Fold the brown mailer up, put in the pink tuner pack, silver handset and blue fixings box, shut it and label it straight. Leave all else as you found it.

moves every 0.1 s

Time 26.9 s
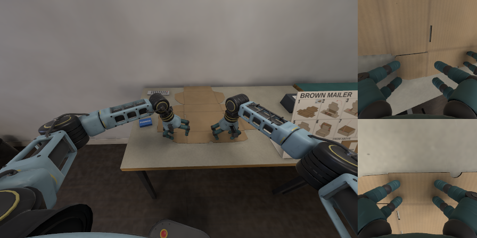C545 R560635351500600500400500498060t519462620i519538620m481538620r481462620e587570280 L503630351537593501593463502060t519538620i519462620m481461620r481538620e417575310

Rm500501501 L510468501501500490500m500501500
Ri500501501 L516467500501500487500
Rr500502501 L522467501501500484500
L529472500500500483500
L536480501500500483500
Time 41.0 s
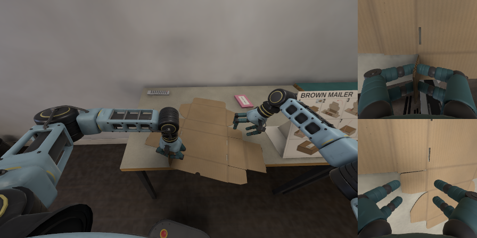C545 R580624353465593510410463525060t519462620i519538620m481538620r481462620e601569271 L493628321500600500595500470000t519505608i519492608m481493608r481506607e417568312

hold
R500500499
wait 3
Lt500494496i500511491m500509493r500491493
Lt500498499i500504497m500503498r500497498
Lt500501500i500499500m500499500r500501500
Lt500503500i500497500m500497500r500503500
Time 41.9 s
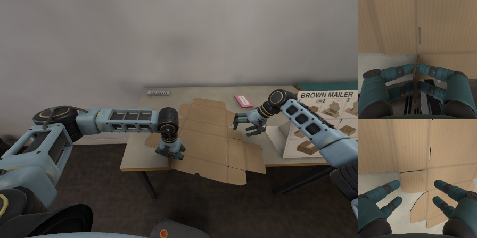C545 R580624353464593510411463525060t519462620i519538620m481538620r481462620e601569270 L493628321500600500595500470000t519506608i519490609m481491609r481507608e417568312

Lt500505499i500495499m500495499r500505499
Lt500516500i500484500m500483500r500517500
Lt500527508i500472511m500473510r500528510
Lt500524510i500477511m500476511r500525512
Lt500516509m500485509
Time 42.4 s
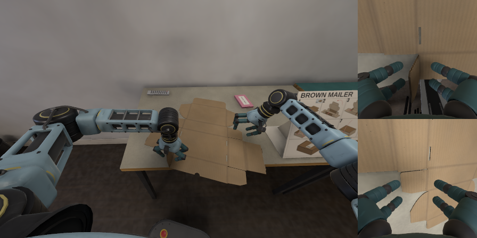C545 R580624353464593510411463525060t519462620i519538620m481538620r481462620e601569270 L493628321500600500595501470047t519531615i519468617m481469616r481531616e417568312

Lt500507505
hold
hold
L500498499
L498491499500498500500
L498481499500497500500
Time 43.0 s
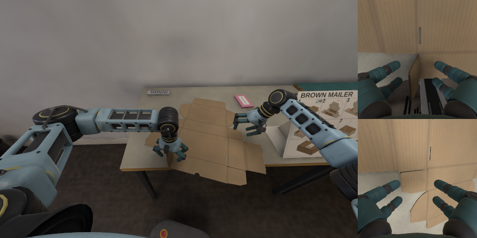C545 R580624353464593510411463525060t519462620i519538620m481538620r481462620e601569270 L492627320500600500596500471059t519538620i519462620m481462620r481538620e417567312

L500467501500497500500
L506458504500498499500
L521460516499499498500
L536470528499500496500
L546485539499500497500
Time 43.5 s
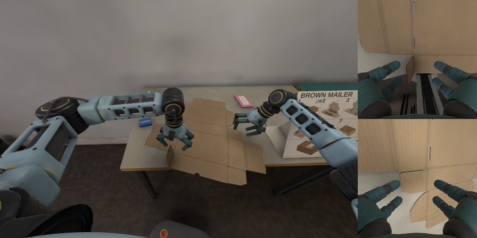C545 R580624353464593510411463525060t519462620i519538620m481538620r481462620e601569270 L500612327502600499596498473059t519538620i519462620m481462620r481538620e422562315

R500500499 L549497545
R500504499 L547507548501500501500
R500509499 L544514548502500502500
R499512499 L536526541502500503500
R498513499 L526537531
